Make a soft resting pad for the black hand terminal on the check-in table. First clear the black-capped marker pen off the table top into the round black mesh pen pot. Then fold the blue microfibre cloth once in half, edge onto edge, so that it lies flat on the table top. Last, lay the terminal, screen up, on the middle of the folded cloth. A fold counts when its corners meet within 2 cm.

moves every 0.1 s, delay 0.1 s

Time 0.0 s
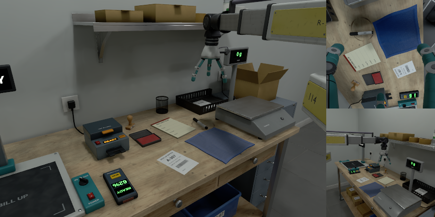C522 R556563504500600500482500402142t500418647i571541647m429541647e563501481

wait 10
R500502500
R500506500e500506500
R500512500e500512500
R500518500e500518500
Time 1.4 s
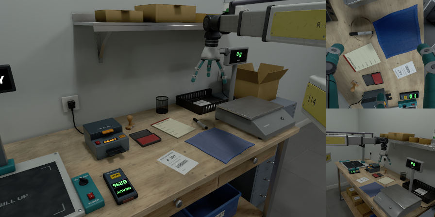C522 R556565504500600500482500402142t500418647i571541647m429541647e563504481

R500523500e500521500
R500527500e500522500
R500529500e500522500
R500529500e500522500
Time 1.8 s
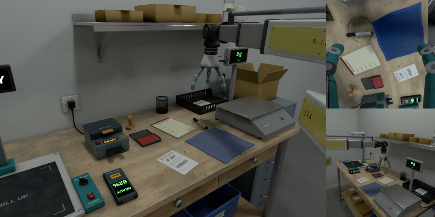C522 R556575504500600500482500402142t500418647i571541647m429541647e563514481

R500528500e500522500
R500529500e500522500
R500528500e500522500
R500529500e500522500
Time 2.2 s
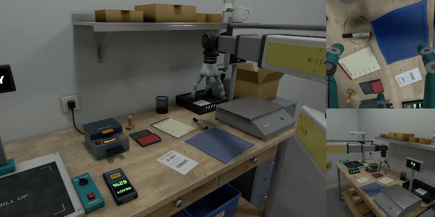C522 R556585504500600500482500402142t500418647i571541647m429541647e563524481

R500528500e500522500
R500528500e500522500
R500528500e500522500
R500528500e500522500
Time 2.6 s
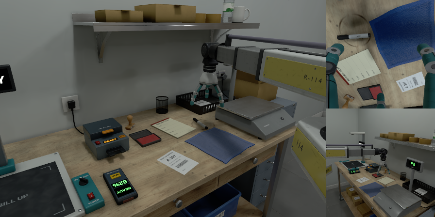C522 R556595504500600500482500402142t500418647i571541647m429541647e563534481

R500529500e500522500
R500527500e500522500
R500523500e500522500
R500517500e500517500
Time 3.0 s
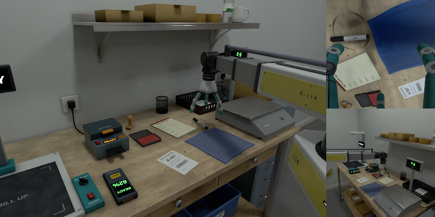C522 R556605504500600500482500402142t500418647i571541647m429541647e563544481

R500508500e500508500
hold
hold
R500499501500504500500t500502500i498499500m502499500
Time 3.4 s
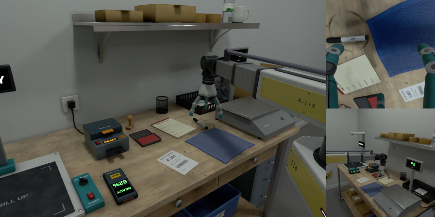C522 R556607504500600500482500402142t500418647i571541647m429541647e563546481

R499500502500510500500t500506500i495497500m505497500
R499500505500520500500t500509500i493496500m507496500
R499500507500528500500t500510500i492495500m508495500
R499500508500531500500t500509500i491495500m509495500
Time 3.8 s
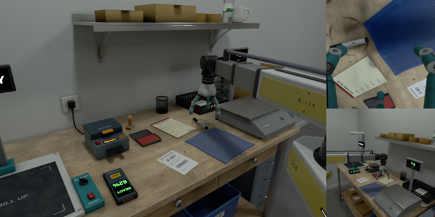C522 R555607506500600500456500410129t500428647i563536647m437536647e563546483

R499500508500531500500t500507500i491495500m509495500
R499500508500531500500t500506500i491495500m509495500
R499500508500532500500t500505500i491495500m509495500
R499500508500532500500t500506500i491495500m509495500
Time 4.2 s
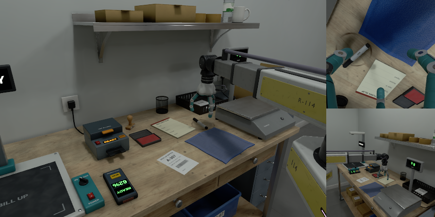C522 R555607510500600500420500440106t500436647i552530647m448530647e563546487

R498500508500532500500t500507500i491495500m509495500
R498500508500532500500t500508500i491494500m509495500
R499500508500531500500t500508499i490494498m510494498
R499500508500531500500t500508499i490494494m510494494
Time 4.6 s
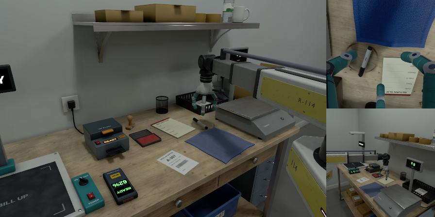C522 R554607513500600500401500484083t500446647i541523647m459524647e562546490

R499500508500532500500t500508500i490495491m510494491
R499500508500532500500t500508500i491495489m509495489
R499500508500531500500t500509496i496498494m504498494
R498500508500531500500t500510492i497498495m503498495
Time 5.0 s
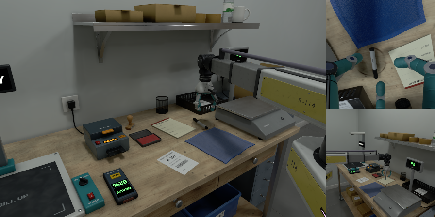C522 R554607517500600499405500531058t500456646i529517635m471517635e561546494

R498500508500532500500t500511488i498499497m502499497
R499500508500532500500t500509492i499499499m501499499
R499500508500532500500t500507499i494496497m506497497
R499500508500532500500t500496504i499500500m501500500
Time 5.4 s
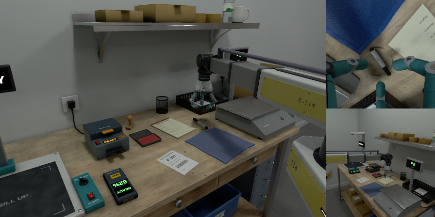C522 R553607520500600499430501571046t500468635i527515633m473515633e561546497

R499500508500531500500t500498500
R499500508501531500500t500502496i499500499m501499499
R498500508501532500500t500502497i501500500m499500500
R498500508500532500500t500502497i501500500
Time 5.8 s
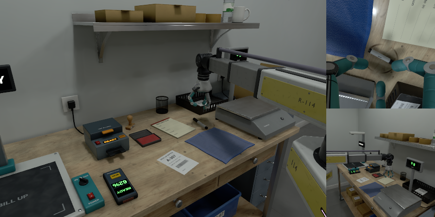C522 R552607524500600500470500595044t500468634i525515632m475515632e560546500

R499500507500529500500
R500500505500518500500
R500500501500507500500
R500500500
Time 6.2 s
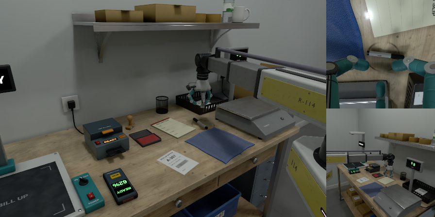C522 R552607526500600500498500600045t500469633i526515632m474515632e560546503

hold
R500500501500502500500
R499500503500513500500
R499500506500525500500
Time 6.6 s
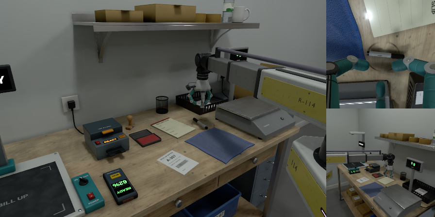C522 R552607526500600500507500600045t500469633i526515632m474515632e560546503

R499500508500530500500
R499500508500531500500
R498500508500532500500
R498500508500532500500
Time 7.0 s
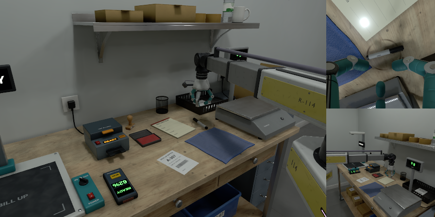C522 R551607530500600499556500583045t500469633i526515632m474515632e559546507

R499500508501532500500
R499500508501532500500
R499500508500531501500
R499500508500531501500
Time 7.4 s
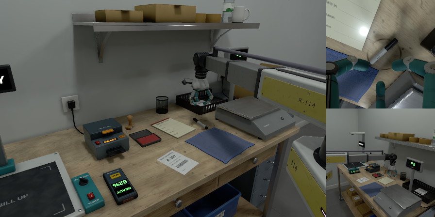C522 R551607533500600500584500554045t500469633i526515632m474515632e559546510

R499500508500532500500
R499500508500532500500
R499500508500532500500
R499500508500532500500
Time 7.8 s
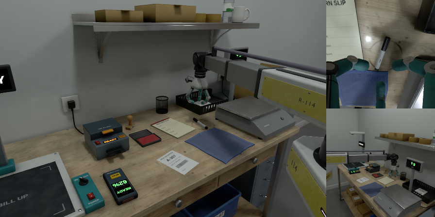C522 R551607537500600500600500508045t500469633i526515632m474515632e558546514

R499500508500531500500
R499500508500531500500
R499500508500532500500
R498500508500532500500
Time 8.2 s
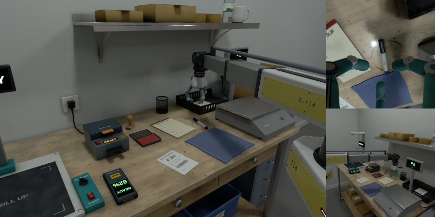C522 R550607541500600500592500462045t500469633i526515632m474515632e557546517

R498500508500532500500
R499500508500531500500
R499500507500528500500
R499500506500524500500
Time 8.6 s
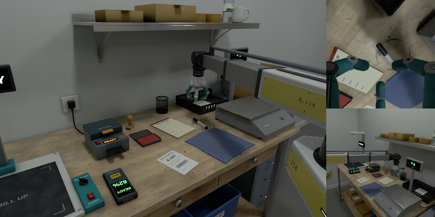C522 R549607544500600500566500425045t500469633i526515632m474515632e557546521

R499500504500517500500
R500500503500511500500
hold
hold
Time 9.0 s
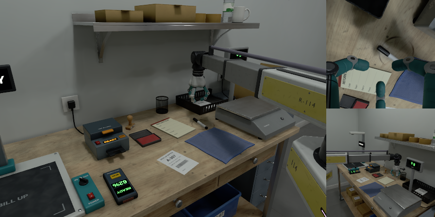C522 R549607545500600500551500414045t500469633i526515632m474515632e557546522

hold
R500502500
R500507500e500507499
R500515500e500515499
R500522500e500520499
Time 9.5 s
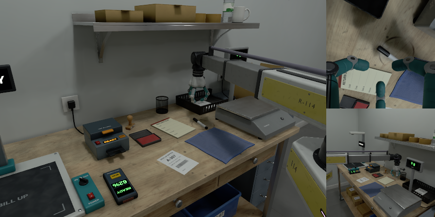C522 R549609545500600500552500414045t500469633i526515632m474515632e557549522

R500528500e500523499
R500529500e500522499
R500529500e500522499
R500528500e500522499
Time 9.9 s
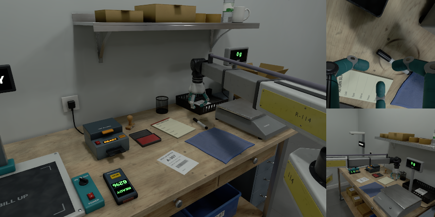C522 R549619545500600500552500414045t500469633i526515632m474515632e557559522

R500528500e500522499
R500528500e500522499
R500525500e500522499
R500518500e500518499
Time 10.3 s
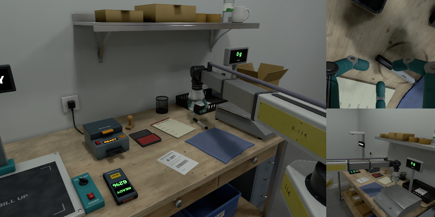C522 R549629545500600500552500414045t500469633i526515632m474515632e557569522

hold
hold
hold
R500503500e500503499
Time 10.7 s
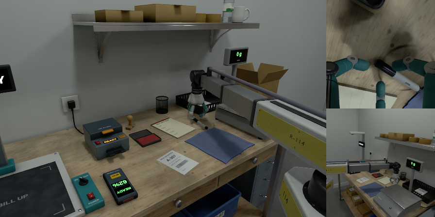C522 R549633545500600500552500414045t500469633i526515632m474515632e557571522

R500510500e500510499
R500516500e500516499
R500518500e500518499
R500514500e500514499
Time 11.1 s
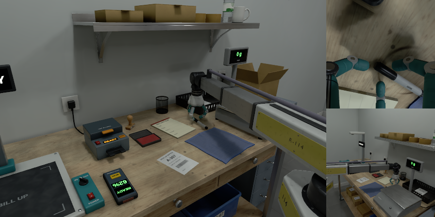C522 R549637545500600500552500414045t500469633i526515632m474515632e557577522

hold
hold
R500500500
Ri501501501m499501501
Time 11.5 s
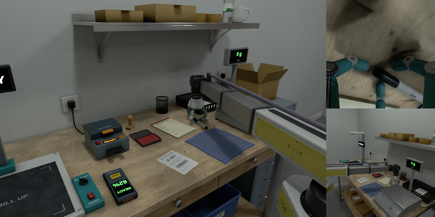C522 R549640545500600500552500414045t500469632i526515632m474515632e557578522

hold
Rt500501501i499500501m501500501
Rt500504501i495498501m505498501
Rt500508500i492496500m508496500
Rt500510500i490494500m510494500
Rt500511500i490494500m510494500
Rt500509500i490494500m510494500
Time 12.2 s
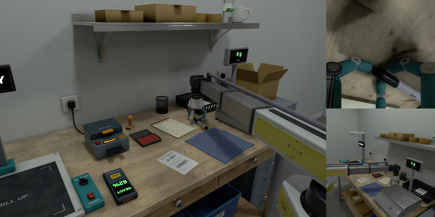C522 R549640545500600500552500414026t500478632i518511632m482511632e557578522

Rt500499500i499500500m501500500
Rt500499497i494497495m506497495
Rt500505494i488494490m512494490
Rt500509493i485491487m515491487
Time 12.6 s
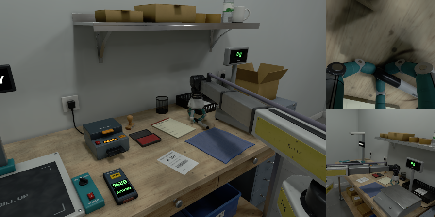C522 R549640545500600500552500414019t500481631i515508631m485508631e557578522

Ri486493490m514493490
Rt500507496
hold
hold
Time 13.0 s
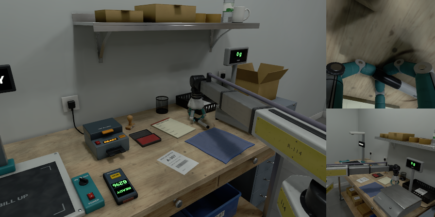C522 R549640545500600500552500414016t500482629i514506630m487506629e557578522

R500499500i486495491m513495492
R500495500e500495499
R500488500e500488499
R500480500e500482499
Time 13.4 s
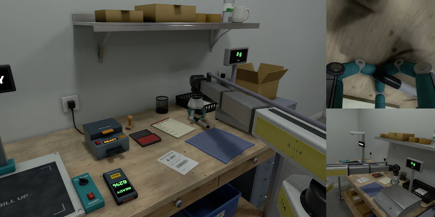C522 R549638545500600500552500414016t500482629i514507630m487506630e557576522

R500474500e500478499
R500471500e500477499
R500471500e500478499
R500471500e500478499
